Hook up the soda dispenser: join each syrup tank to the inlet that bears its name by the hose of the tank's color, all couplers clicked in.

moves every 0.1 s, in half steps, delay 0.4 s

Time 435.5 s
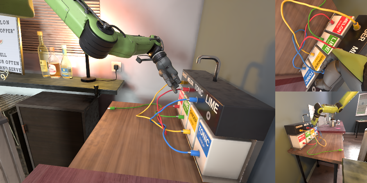C520 R532545383512539409566566537019t515523624i515571625m507543574r490540566e467503362

R499500498
hold
B500500505
B500500519
R499500503 B500500537
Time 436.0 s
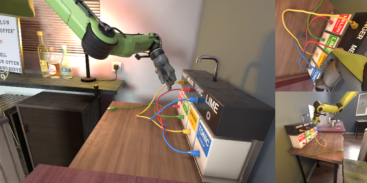C520 R527543386501540408568567530019t515523624i515571625m507543574r490540566e467504365

B500500548
R500498504 B500500546
B500500532
hold
R500500494
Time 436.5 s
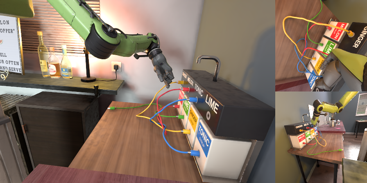C520 R526543399509541409565567536019t515523624i515571625m507543574r490540566e468504374

hold
hold
hold
hold
R497508508506510498500i500499500
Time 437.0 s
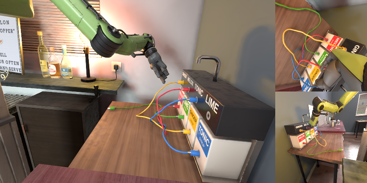C520 R525543409514540409563567539019t515523624i515571625m507543574r490540566e469504381

R492520512513520495500t501507499i501491498m500500499r500500499
R484534519517532494500t501502501i500497500m499500500r500500501
R476544522519542493500t501508499i501492499m500500499r500500499
R470550522517550494500t501517495i502484495m500500497r500500498
R463554521513554495500t499499500i499502500m500500501r500500501
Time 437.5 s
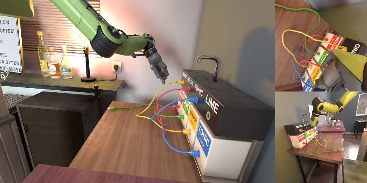C520 R525544409510543410566565538018t515523624i515570625m507543574r490540566e469504381

R456556519510556494500t499494502r500500501
R450556521508558493500t499489503i498512503
R449554524505556492500
R451552529506556487500
R457550538508554482500
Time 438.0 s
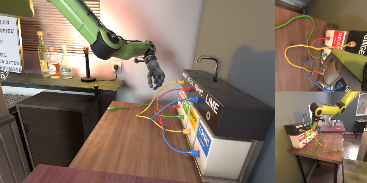C520 R516556415477555419581557516002t515534622i516560623m506543573r490540565e466507390

R464546541510550475500
R473540547513548472500
R477538547514548469500
R476536543511550472500
R470536539504552477500
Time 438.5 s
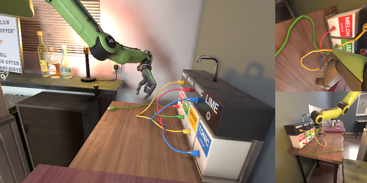C520 R503570423449564442585548478014t515526624i515567625m506543575r490540566e461510400

R458536531497554486500
R447534523488554492500
R435528514480554497500
R425522511474552499500
R419514507470546499500
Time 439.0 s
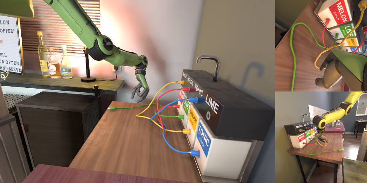C520 R496581435446579471576531444014t515526624i515567625m506543575r490540566e457512408

R417508502466542500500
R424502497467534498500
R435498497470528494500
R450502493477520491500
R466504496485516489500
